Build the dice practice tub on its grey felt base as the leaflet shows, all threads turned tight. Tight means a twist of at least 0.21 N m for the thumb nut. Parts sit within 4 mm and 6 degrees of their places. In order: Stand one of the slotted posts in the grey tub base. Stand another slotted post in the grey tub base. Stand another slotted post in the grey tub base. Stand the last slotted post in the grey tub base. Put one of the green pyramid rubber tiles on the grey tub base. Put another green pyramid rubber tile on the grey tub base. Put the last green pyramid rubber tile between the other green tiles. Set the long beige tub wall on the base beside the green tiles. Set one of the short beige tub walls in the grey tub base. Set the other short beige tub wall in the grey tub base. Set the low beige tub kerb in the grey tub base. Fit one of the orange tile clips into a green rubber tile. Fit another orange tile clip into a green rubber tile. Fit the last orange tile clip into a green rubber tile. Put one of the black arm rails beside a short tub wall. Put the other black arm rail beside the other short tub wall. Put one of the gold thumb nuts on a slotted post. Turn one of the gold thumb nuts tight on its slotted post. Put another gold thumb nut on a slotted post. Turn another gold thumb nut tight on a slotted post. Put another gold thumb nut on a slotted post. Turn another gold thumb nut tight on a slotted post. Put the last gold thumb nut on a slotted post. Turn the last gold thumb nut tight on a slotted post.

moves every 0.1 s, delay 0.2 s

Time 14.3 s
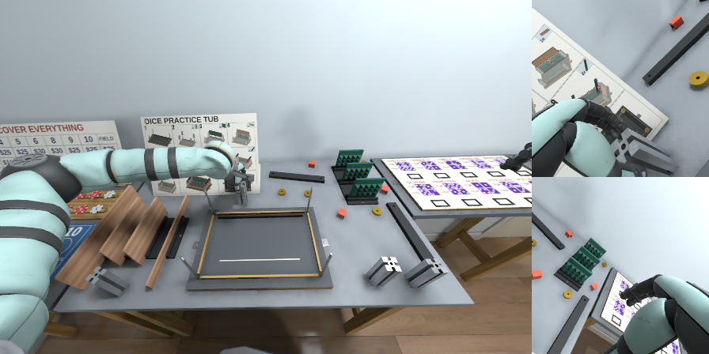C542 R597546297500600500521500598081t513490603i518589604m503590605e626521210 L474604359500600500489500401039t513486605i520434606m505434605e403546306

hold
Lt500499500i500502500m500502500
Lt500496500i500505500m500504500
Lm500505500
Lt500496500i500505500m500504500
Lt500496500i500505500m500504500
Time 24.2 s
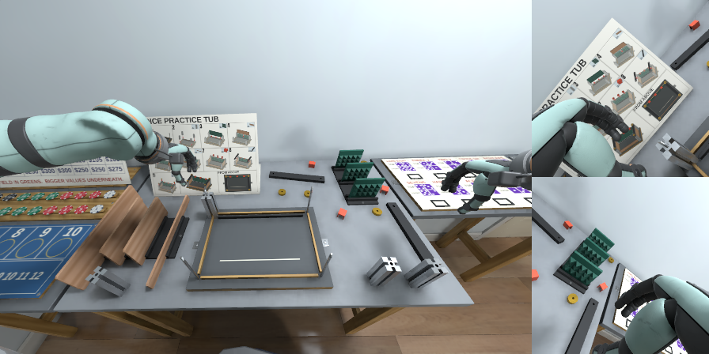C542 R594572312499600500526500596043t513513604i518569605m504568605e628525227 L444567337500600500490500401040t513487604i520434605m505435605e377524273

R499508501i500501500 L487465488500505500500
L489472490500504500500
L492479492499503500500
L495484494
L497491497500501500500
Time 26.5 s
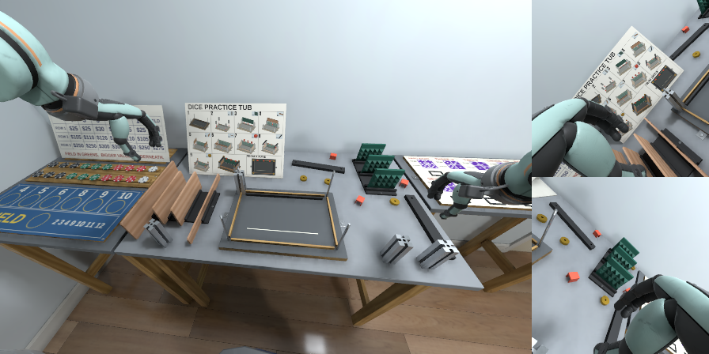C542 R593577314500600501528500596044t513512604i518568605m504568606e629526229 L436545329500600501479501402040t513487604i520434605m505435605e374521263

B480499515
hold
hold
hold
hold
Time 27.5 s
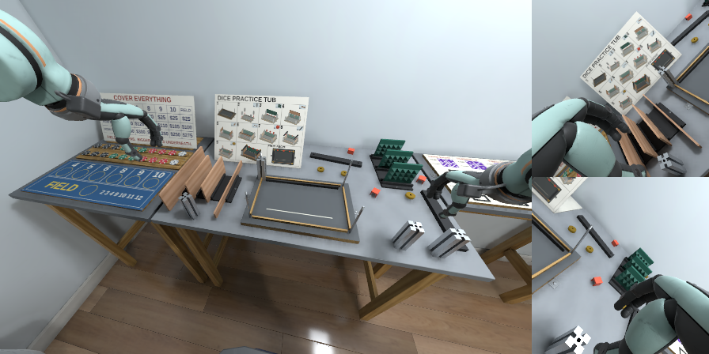C542 R593577314500600500528500596044t513512604i518568605m504568606e628526229 L436546330500600500479500402040t513487604i520434605m505435605e374521263

hold
Rt500499500
Rt500496501i501505501m500502500
Rt500488501i501513501m501509500
Rt500482500i502516500m501517500
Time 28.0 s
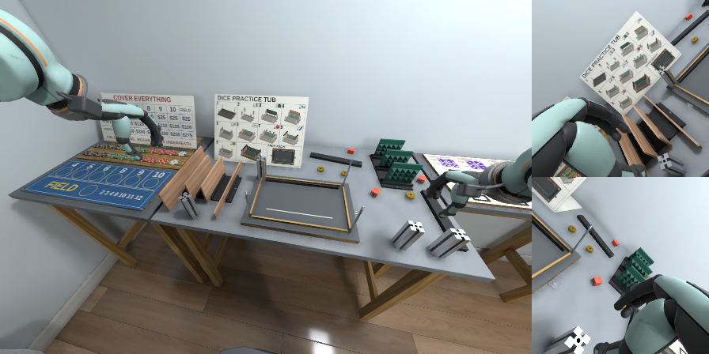C542 R593578314500600500528500596044t513511604i518568605m504568606e628526229 L436546330500600500479500402040t513487604i520434605m505435605e374521262

Rt500482498i502514499m502519499
Rm501514499
Ri501506498
Ri500503499
hold
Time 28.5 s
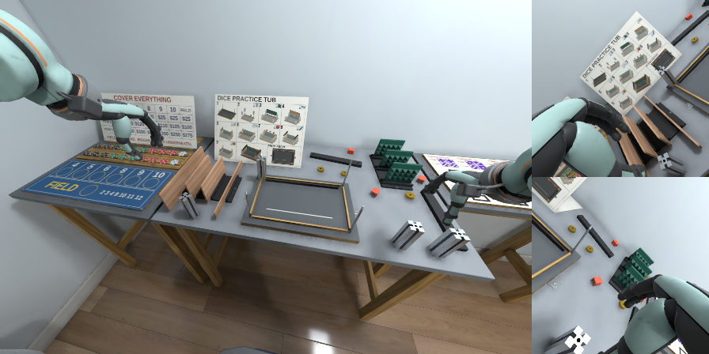C542 R593578314500600500528500596081t513491604i520587605m505588605e628526229 L436546330500600500479500402040t513487604i520434605m505435605e374521263

hold
hold
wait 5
R501504500t500509501i500492501m500495500
R501509500t500515501i500487501m500490500
R501512500t500516501i500486501m500488500
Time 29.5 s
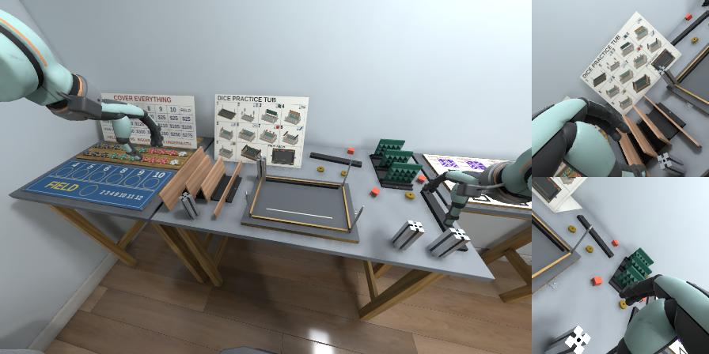C542 R593578314500600500528500596081t513490603i520589604m505589605e628526229 L436546330500600500479500402040t513487604i520434605m505435605e374521263

R500513500t500514500i500488500m500488500
R500513499t500506500i500490500m500488500
R500513499t500506500i500496500m500495500
R500513499t500503500i500497500m500495500
R500513499t500504500i500499500m500499500
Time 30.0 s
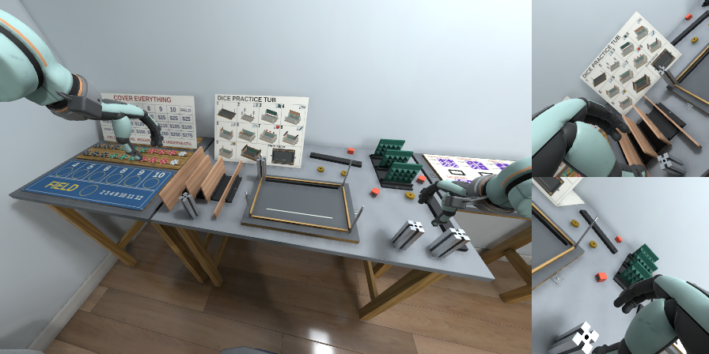C542 R593586315500600500528500596050t513508604i520570605m505572605e628528230 L436546330500600500479500402040t513487604i520434605m505435605e374521263

R500513499t500510500i500495500m500496500
R500512499t500501500i500499500m500499500
R500506499t500498500m500498500
hold
hold
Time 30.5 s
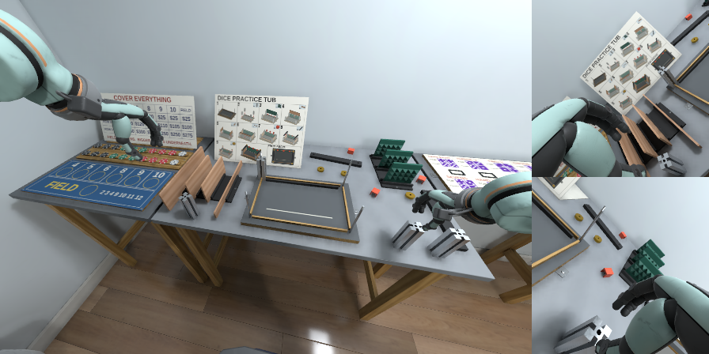C542 R593593315500600500528500596041t513514604i520567605m505569605e628531232 L436546330500600500479500402040t513487604i520434605m505435605e374521263

Rt500499500
R500500499
R500505499500501499500
R500510499
R500516499
R501520498t500502500i500498500m500497500
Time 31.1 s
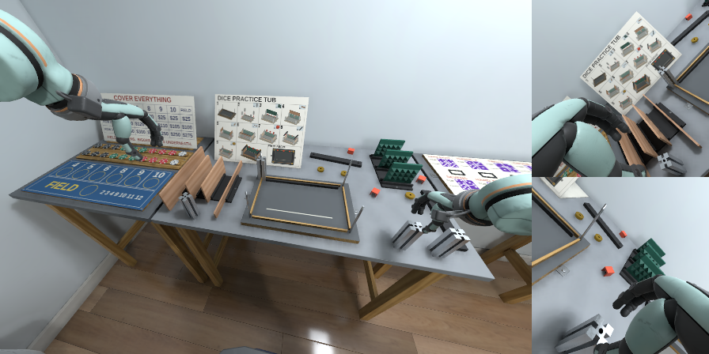C542 R594594315500600500528500596044t513511604i520567605m505568605e628532232 L436546330500600500479500402040t513487604i520434605m505435605e374521263

R501518498t500505500m500498500
R500514499t500502500i500498500
R500507499t500505500i500497500m500498500
Rt500499500i500499500m500499500
Rt500499500
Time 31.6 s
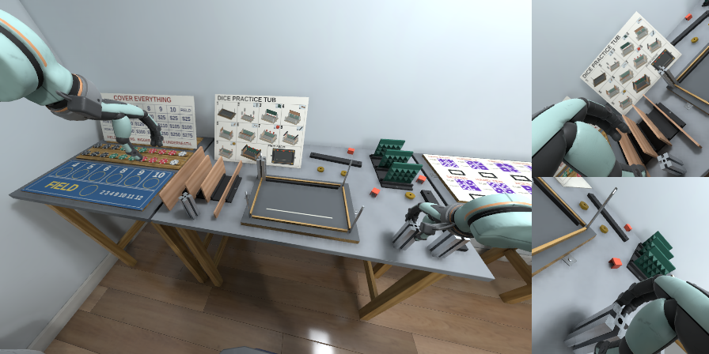C542 R594604315500600500528500596039t513514604i520566605m505566605e629536235 L436546330500600500479500402040t513487604i520434605m505435605e374521263

Rt500502500i500497500m500498500
Rt500504500i500495500m500495500
Ri500495500
Rt500504500i500495500m500495500
Rt500504500i500494500m500495500
Rt500504500i500494500m500495500
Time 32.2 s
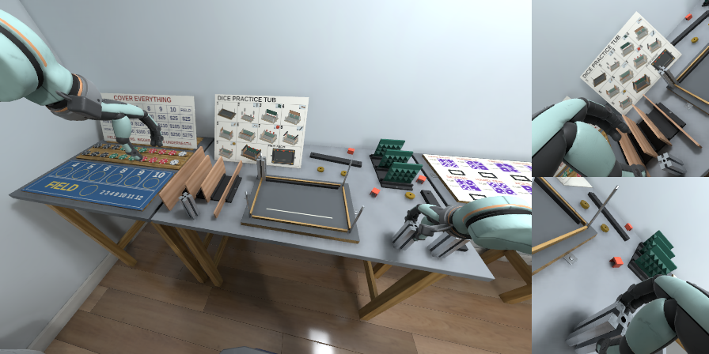C542 R594605315500600500528500596030t513518604i520560606m505561605e629536235 L436546330500600500479500402040t513487604i520434605m505435605e374521263

Rt500499500i500499500m500495500
Rt500506499i500497499m500498499
R500499499500501500500t501513497i499495498m500496498
Rt501515496i499494498
Rt501514497i499493499m500494498
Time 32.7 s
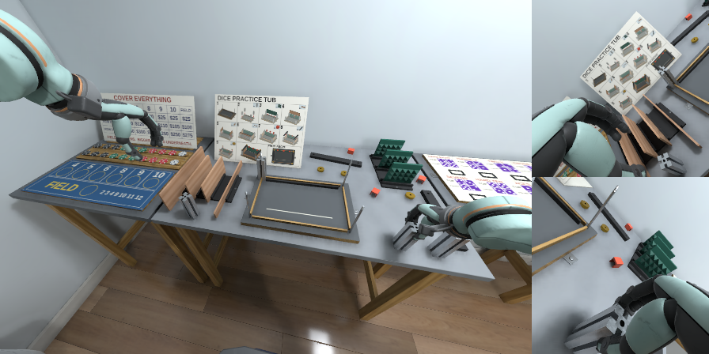C542 R594605315500600500529500596025t513519605i520556605m505557605e629536235 L436546330500600500479500402040t513487604i520434605m505435605e374521263

Ri499492498
Rm500493498
hold
hold
R499492499
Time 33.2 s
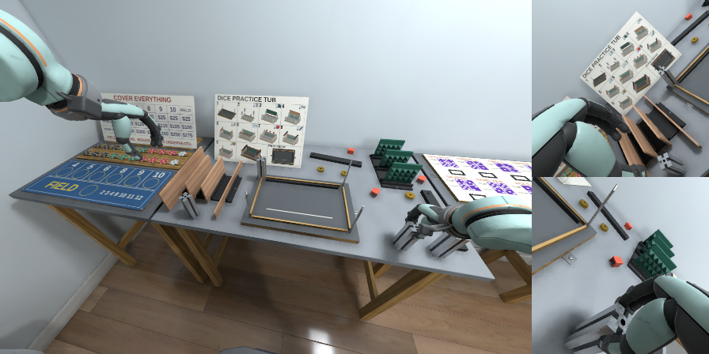C542 R594605315500600500529500596023t513521604i520556605m505557605e629536235 L436546330500600500479500402040t513487604i520434605m505435605e374521263

R499484499
R500475499
R499467499
R494458500t501516496
R488454502500499500500t502517495i499492498m500493497
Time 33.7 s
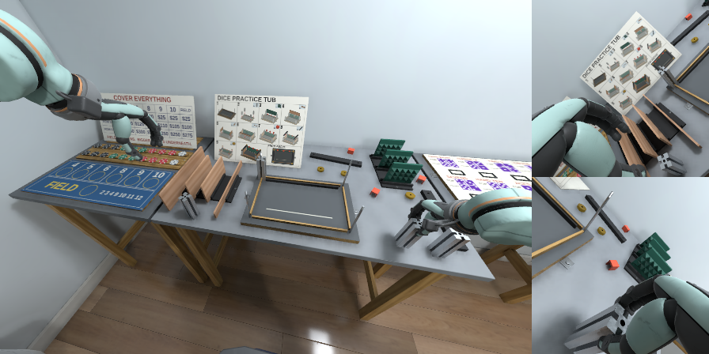C542 R594599314500600500529500596023t513520604i520556605m505557605e629534233 L436546330500600500479500402040t513487604i520434605m505435605e374521262

R479456504500498500500t502519494i499491497m500492496e494485510
R472461506500498500500e492487518
R470470506500498500500e491489521
R472478506500498500500m499491497
R476483505
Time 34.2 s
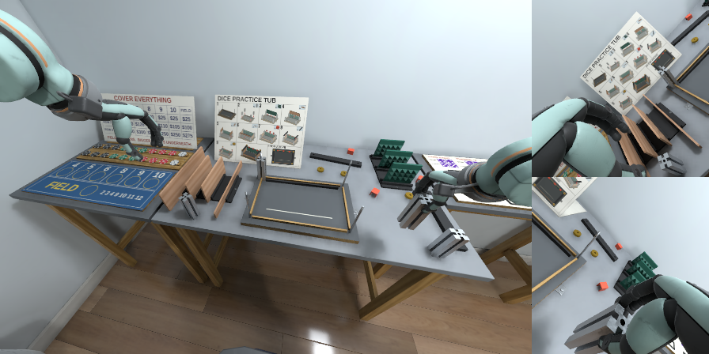C542 R583575317500600500527500596022t513521604i520556605m506557605e625525238 L436546330500600500479500402040t513487604i520434605m505435605e374521263

R480487503500499500500
R481489503500498500500
R482490503
R482490503501499500500
R481491503501498500500
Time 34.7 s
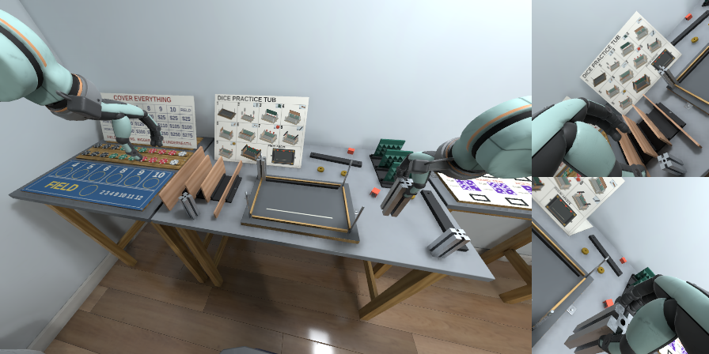C542 R572569320501600500524500597022t513521604i520556605m505557605e622522246 L436546330500600500479500402040t513487604i520434605m505435605e374521262

R481492503
R482494503500499500500
R487500502
R492505501500499501500
R496504500
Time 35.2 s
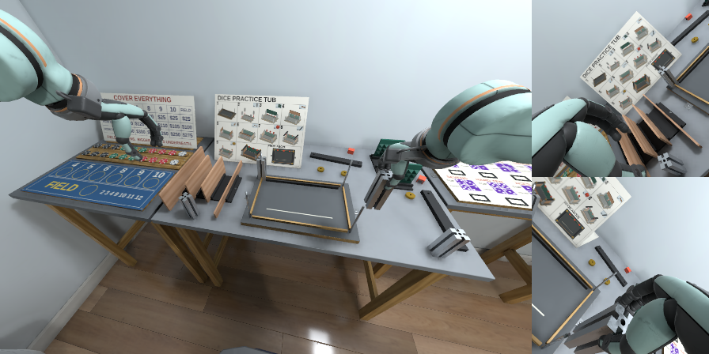C542 R562565322501600500522499598022t513521604i520556605m505557605e617520254 L436546330500600500479500402040t513487604i520434605m505435605e374521262

hold
R501498498
hold
hold
hold
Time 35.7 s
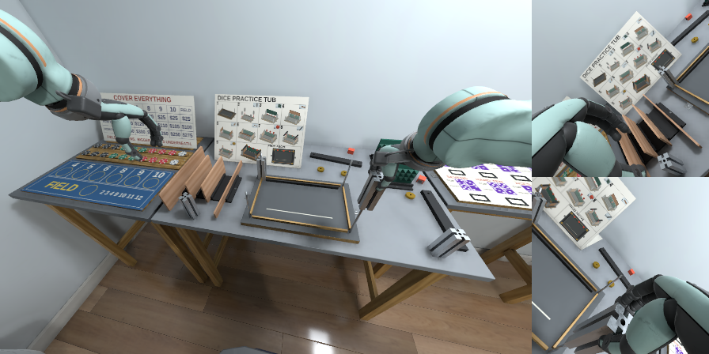C542 R560567323500600500521500598022t513521604i520556605m505557605e616520255 L436546330500600500479500402040t513487604i520434605m505435605e374521262

R501500501499502500500
R501502502499503500500
R501503501
R501504500500501501500
R500504499
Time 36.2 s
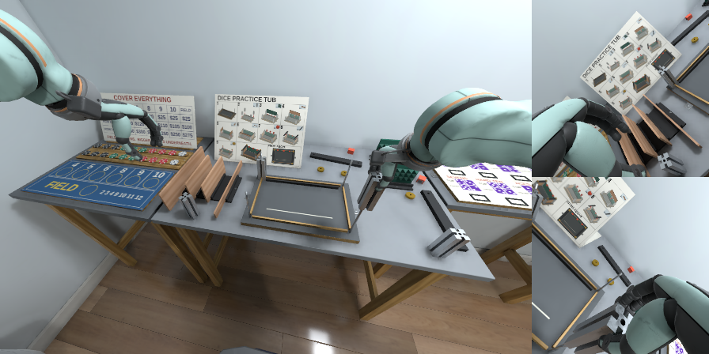C542 R560568324500600499524501597022t513521604i520556605m505557605e615521256 L436546330500600500479500402040t513487604i520434605m505435605e374521262

R500504498
hold
hold
hold
R501505499
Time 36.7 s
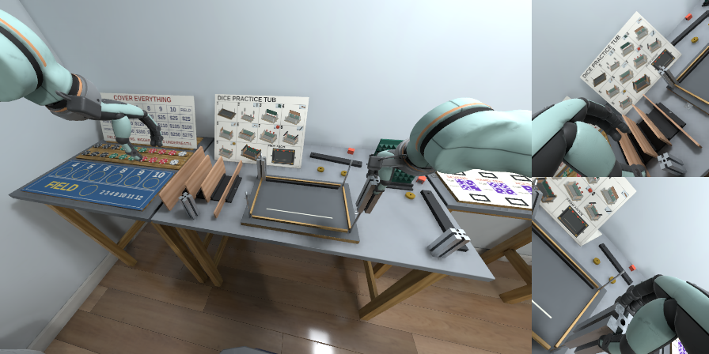C542 R560571324499600499524501597022t513521604i520556605m505557605e615522257 L436546330500600500479500402040t513487604i520434605m505435605e374521262

R501513499
R500521499
R500529499
R501534499
R501535499
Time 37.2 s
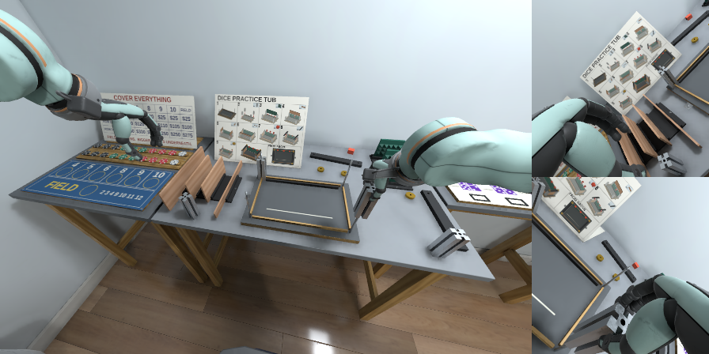C542 R560581324499600499524501597022t513521604i520556605m505557605e616527259 L436546330500600500479500402040t513487604i520434605m505435605e374521262

R500532498
R500527499
R501519499
R500512498
R500508498
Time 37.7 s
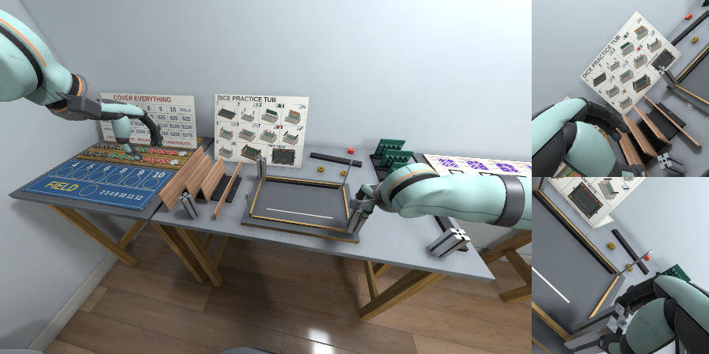C542 R560597324499600499524501597022t513521604i520556605m505557605e616535261 L436546330500600500479500402040t513487604i520434605m505435605e374521262

R501505499
R501502499
hold
R500499499
hold
Rt502514497i499493499m500494498
